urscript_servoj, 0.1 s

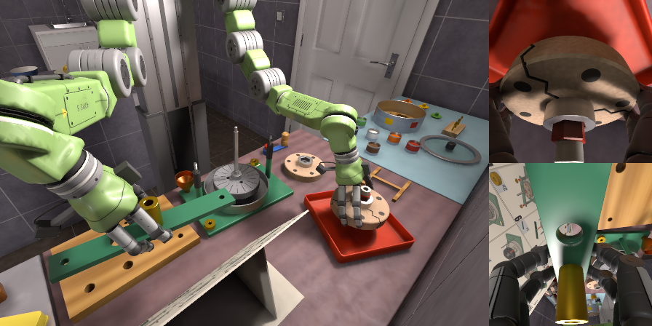R joints 30 20 70 16 85 -150 -134, 557 -363 243, 4 39 -92, -99 10 0, 26, tips 18 -22 145, 18 20 145, -18 27 146, -18 -26 146. L joints -9 21 27 49 142 88 92, 698 150 78, 41 14 -90, -31 95 1, 126, tips 18 77 143, 18 -79 142, -18 -80 142, -18 78 143. Torso joints 818. Base. Camera 868 -422 590, -61 52 -59, 64 77 1
servoj([0.5173, 0.3438, 1.2160, 0.2880, 1.4862, -2.6246, -2.3355]) # right
rq_move(202) # right
set_thumb([0.018, -0.022, 0.145]) # right
set_index([0.018, 0.020, 0.145]) # right
set_middle([-0.018, 0.027, 0.146]) # right
set_ring([-0.018, -0.026, 0.146]) # right
servoj([-0.1585, 0.3580, 0.4777, 0.8475, 2.4792, 1.5287, 1.6103]) # left
rq_move(0) # left
set_thumb([0.018, 0.077, 0.143]) # left
set_index([0.018, -0.079, 0.142]) # left
set_middle([-0.018, -0.080, 0.142]) # left
set_ring([-0.018, 0.078, 0.143]) # left
set_torso([0.818])
set_base([0.000, 0.000, 0.0000])

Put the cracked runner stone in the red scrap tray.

servoj([0.5219, 0.3392, 1.2375, 0.2751, 1.5003, -2.6363, -2.3277]) # right
rq_move(233) # right
set_thumb([0.018, -0.011, 0.141]) # right
set_index([0.019, 0.003, 0.139]) # right
set_middle([-0.017, -0.005, 0.131]) # right
set_ring([-0.017, 0.005, 0.132]) # right
servoj([-0.1557, 0.3519, 0.4795, 0.8564, 2.4839, 1.5203, 1.6093]) # left
rq_move(2) # left
set_thumb([0.017, 0.047, 0.150]) # left
set_index([0.020, -0.031, 0.150]) # left
set_middle([-0.016, -0.022, 0.149]) # left
set_ring([-0.016, 0.009, 0.146]) # left
set_torso([0.819])
set_base([0.000, 0.000, 0.0001])
